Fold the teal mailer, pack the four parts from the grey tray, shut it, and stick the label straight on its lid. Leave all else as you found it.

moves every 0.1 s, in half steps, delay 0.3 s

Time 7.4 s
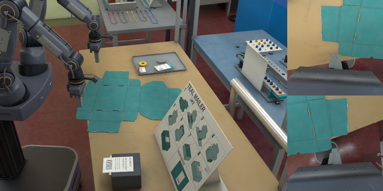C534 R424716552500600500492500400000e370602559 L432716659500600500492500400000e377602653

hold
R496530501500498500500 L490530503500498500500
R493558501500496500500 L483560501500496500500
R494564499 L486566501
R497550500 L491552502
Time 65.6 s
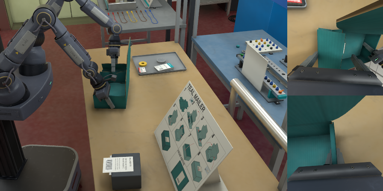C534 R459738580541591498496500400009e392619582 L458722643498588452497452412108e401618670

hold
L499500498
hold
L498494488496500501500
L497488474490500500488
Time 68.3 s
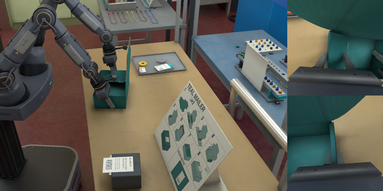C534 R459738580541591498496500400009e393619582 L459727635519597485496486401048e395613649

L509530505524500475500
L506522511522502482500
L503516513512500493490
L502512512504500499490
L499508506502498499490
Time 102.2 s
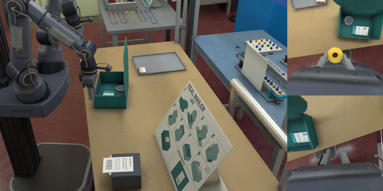C534 R439703552500600500494500400030e378597559 L418690642520598501497502400047e378606709

L522512477e439474369
L535522477499500498500e486486382
L555534473e516494371
L568540473e545502378
L582548467
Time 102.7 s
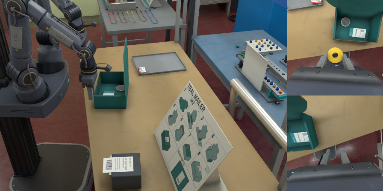C534 R439703551500600500494500400030e378597559 L423694637520598500497501400047e359596680

L589554464
L583566469499498498500
L565574475
L539584484
L516588492
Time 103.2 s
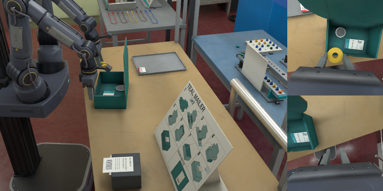C534 R439703551500600500494500400030e378597559 L446709628520598501498501400047e378599645

L502588499
L498584501
L497570503
L498550501498500501508
L497528500
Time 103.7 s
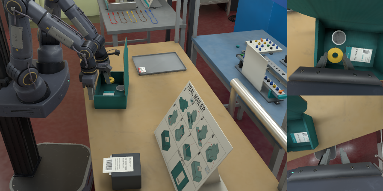C534 R439703551500600500494500400030e377597559 L451730626521598501498501400047e394607635

hold
hold
hold
hold
hold
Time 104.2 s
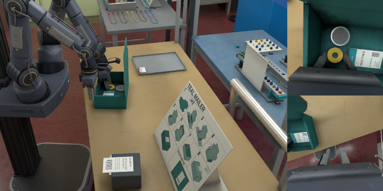C534 R439703551500600500494500400030e378597559 L451739626520598500498500400055e403613632

hold
L500500503
L498500504
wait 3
L498458501
L498418501
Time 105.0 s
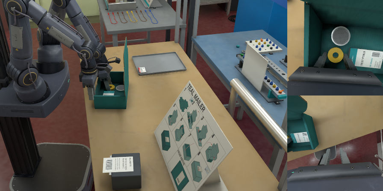C534 R439703551500600500494500400030e378597559 L451739626520598500498500400055e403612632

L497398500499500498500
L500398500500500497493
L504398505e434468533
L508392509500500500478e439470539
L515386516
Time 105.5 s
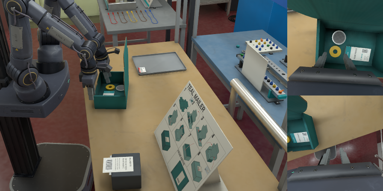C534 R439703551500600500494500400030e378597559 L451723626521598499498500400055e393605637

L521384522500498500466
L523382525
L526382528500496500485
L536390538
L549400550503494500495
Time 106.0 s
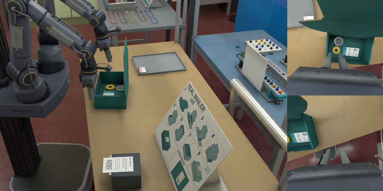C534 R439703551500600500494500400030e378597559 L455691630521598499499500400017e377597652

L564426566503492500500
L576454577500492500500e549510496
L582482585500492500500
L584504587500492500500
L577536579500492500500
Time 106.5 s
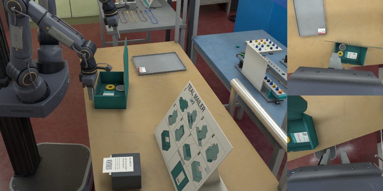C534 R439703551500600500494500400030e378597559 L470669644521598501504500400000e382597658

L568564571500492497500
L549590550
L532606533500498497500
L523616525
L519616520500496500500e561536486
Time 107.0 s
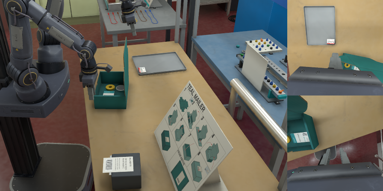C534 R439703552500600500494500400030e377597559 L489681663521598502510500401000e401603657

L518620519e565544488
L517616517e563546495
L514602517500498497500
L510586512
L504566505
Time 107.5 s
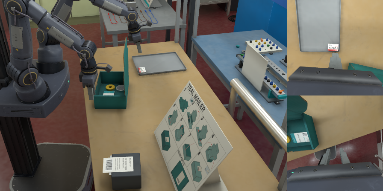C534 R439703551500600500494500400030e377597559 L495712669520598503513500401000e417613655

L498550501
L497526500
hold
hold
hold
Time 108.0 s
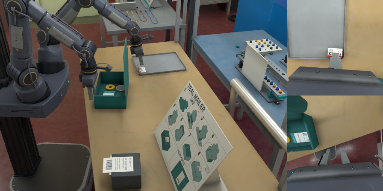C534 R439703552500600500494500400030e377597559 L496728671521598503513500401000e426620655

L498500501
L498504501
L498508501
L497510500
L497510500
L497510500
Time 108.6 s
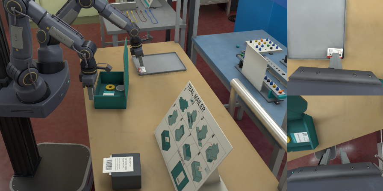C534 R439703552500600500494500400030e377597559 L496729671521598503513500401000e426621655

L498510501
L499510498
L499510498
L497510500
L498510501
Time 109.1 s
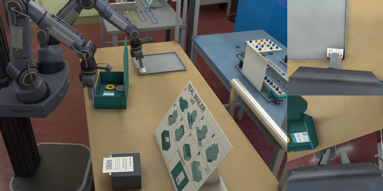C534 R439703552500600500494500400030e377597559 L496732671521598503513500401000e427622655

L498510501
L498510501
L497510500498500501500
L497510500
L497498500500500500500
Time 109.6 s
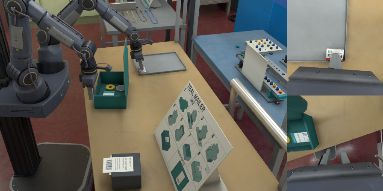C534 R439703552500600500494500400030e377597559 L496735671521598503513500401000e429623655

hold
hold
hold
hold
hold
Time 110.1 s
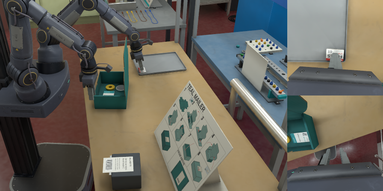C534 R439703551500600500494500400030e378597559 L496736671521598503513500401000e429624656

L498500501
L498502501
L498502510
L498502520
L499502527
L497502525
L496502527
L496502524
L498502517
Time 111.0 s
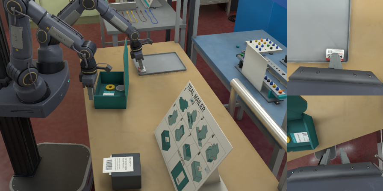C534 R439703551500600500494500400030e377597559 L496736673521598503513500401000e429624658

L499500508500500500513
L498488501
L496476498500500500534
L496472498
L497476500500500500540
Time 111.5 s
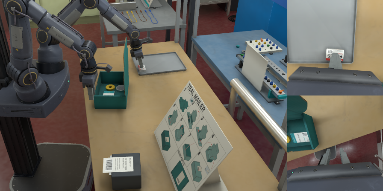C534 R439703551500600500494500400030e377597559 L496735678521598502513500401000e429623661

L499482498500500500528
L499482498500500500534
L498482501
L498484501
L498490501
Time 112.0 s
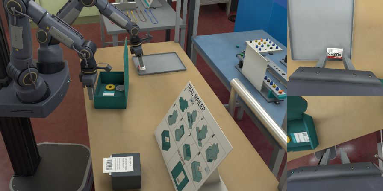C534 R439703552500600500494500400030e377597559 L496730677521598502513499401062e426620661

hold
hold
hold
hold
hold
L497498497
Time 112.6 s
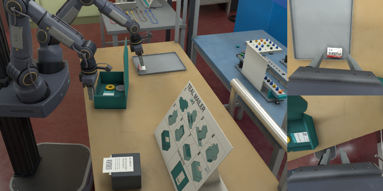C534 R439703552500600500494500400030e377597559 L496727678521598502513500401076e426619661

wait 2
L498500501
hold
L498504501
L500524503500496500500
L501548504501492502500
L501556504
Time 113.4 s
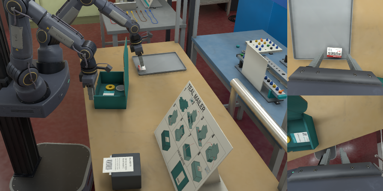C534 R439703552500600500494500400030e377597559 L496727677521598502513500401076e426619661

L500548503
L498526501
hold
hold
L497498500502500499477
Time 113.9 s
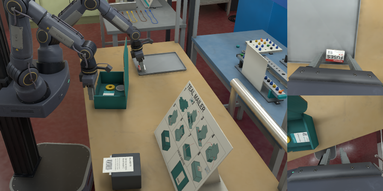C534 R439703551500600500494500400030e377597559 L496738678520598504517500401076e431625660

hold
hold
hold
hold
hold
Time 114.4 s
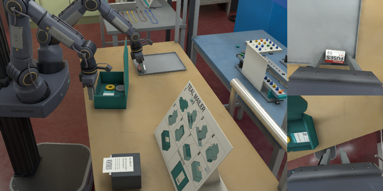C534 R439703552500600500494500400030e377597559 L496739678520598504517501401068e431626660

L498500501500500500493
L498500501500500500504
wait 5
L497460500
L499420498
L496394493e453452490
L494390489e449454488
L492380481500502500500e444452489
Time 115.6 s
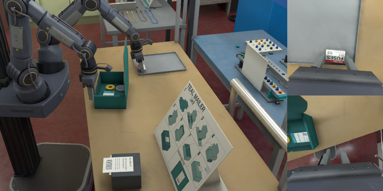C534 R439703552500600500494500400030e377597559 L496734678520598504517501401059e428621660

L491376476e442456493
L489374473500502500500e444460494
L489374473e446466497
L489374473500502500500e453472500
L489372473e460476502
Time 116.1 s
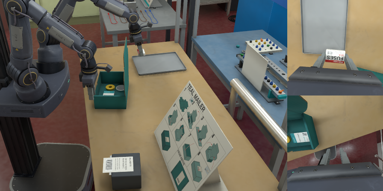C534 R439703552500600500494500400030e377597559 L495707674521598504516501401059e416611658

L489374473498502501500e468482502
L488376469500502500500
L481386454500504500500
L474398436500504500500
L465428413500506500500
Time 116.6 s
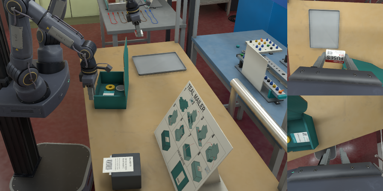C534 R439703551500600500494500400030e378597559 L492674667521598503515500401059e403603658

L460458394500508500500
L454480380500510500500
L452496381500508503500e472500456
L452512381498508501500e474504452
L455528387500508500500
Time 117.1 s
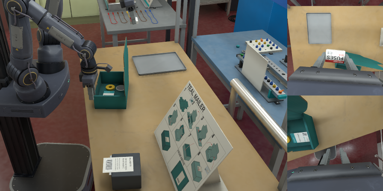C534 R439703551500600500494500400030e378597559 L484651645521598502509500400059e393600653

L460556401500508500500
L467580418500506500500
L476604442
L481616461499504498500
L485622469e505516462
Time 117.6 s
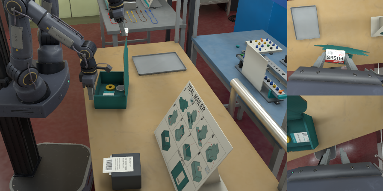C534 R439703551500600500494500400030e377597559 L474657618521598501503501400059e388601643

L485622469498504501500e510522456
L485622469
L486622473499502498500
L489612478499502498500
L492608484
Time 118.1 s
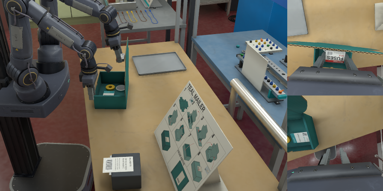C534 R439703551500600500494500400030e378597559 L469687606520598500499501400059e388605633

L494600492
L496596498
L497590500
L497588503
L498570504
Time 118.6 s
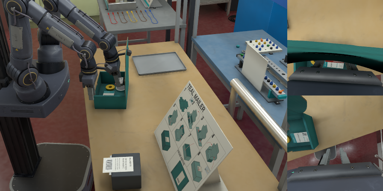C534 R439703551500600500494500400030e378597559 L467720600520598500498500400059e397616621

L500548503500500500510
L498522501500500500507
hold
hold
L498500501
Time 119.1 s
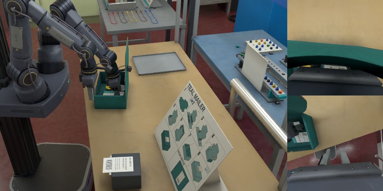C534 R439703551500600500494500400030e377597559 L467738600520598500498501400059e404624617

hold
hold
hold
hold
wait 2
L500498503
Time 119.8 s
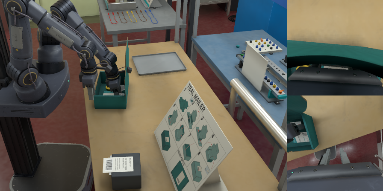C534 R439703551500600500494500400030e377597559 L467739600520598500498501400066e404624616

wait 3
R506478513499472498503 L497458503e478480508
R515460524497442497504 L497416503499502498500e461460519
R517450530496428495500 L496394501
R517452530496428495505 L497400505500502500497
R518452529496430495500 L495406522501512502497
R518450529496428495500 L491408543504526502500
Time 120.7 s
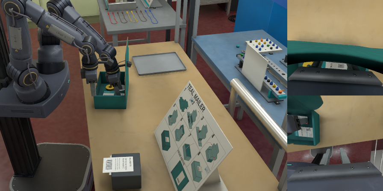C534 R441698554501600499521499402034e375597557 L467728600521598499497500400066e400620619

R517450530496428495500 L485422574507544502500
R517452530496430495504 L480436596509558505491
R518454529497430497500 L479442605509564505500
R517456527497434497500 L479442607511568504496
R510472518497460497500 L478444606511566504500
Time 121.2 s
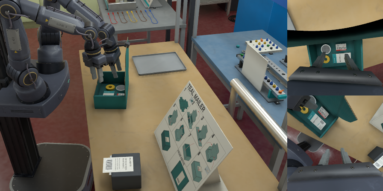C534 R446686562506600498576494435040e371597553 L465705611519598498474503404056e392606634

R502488509499484498500 L478444606512566506495e473480597
L479442607512566506500
L479442607512566506495
L480442609511566504500
L481446603511564504500
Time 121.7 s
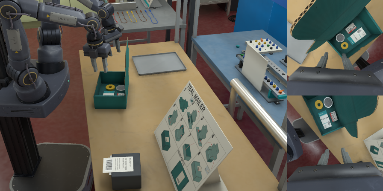C534 R450678566509600499595492469040e371597552 L459690639513599497423508437045e387597664

L486466565508540504500
L493486523504516502500
hold
hold
hold
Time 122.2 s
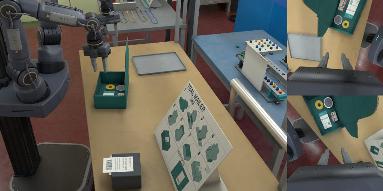C534 R450678567509600499595492469040e371597552 L455679662509600499402509480040e378597684

hold
R497498500
R496498498 L497500497
hold
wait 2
B499500500
